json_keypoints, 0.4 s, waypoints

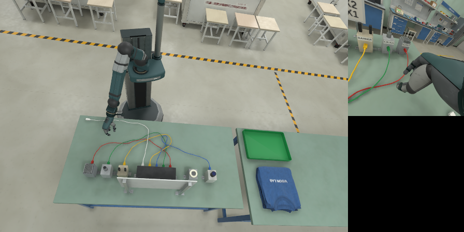R 552 -325 942, 27 15 -95, 53 -85 1, 18, tips 15 24 124, 16 70 125, 6 44 74. Base. Camera 1207 -237 2248, -45 26 -85, 30 95 14
{"arm": {"points": [520.5, -343.2, 1055.9, 542.5, -309.0, 941.4, 562.4, -340.9, 941.9], "thumb": [15.3, 24.2, 124.3], "index": [15.7, 69.8, 125.3], "middle": [6.1, 43.7, 74.1]}, "base": [0.0, 0.0, 0.000]}

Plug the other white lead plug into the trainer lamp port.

{"arm": {"points": [469.7, -356.8, 1060.6, 466.4, -357.9, 939.2, 494.0, -382.3, 944.4], "thumb": [15.4, 23.7, 124.6], "index": [15.6, 69.4, 125.3], "middle": [6.0, 43.8, 74.3]}, "base": [0.2, 0.0, 0.000]}
